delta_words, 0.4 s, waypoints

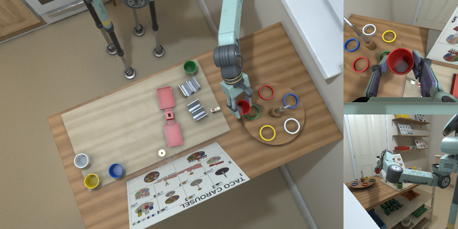R 270 957 193, 38 76 -53, -81 -1 -59, 55. Base. Camera 1120, 0 99 17, 100 0 0

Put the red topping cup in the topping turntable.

R right 85 down 5 away 54 ccw 5 close 8 B500500500
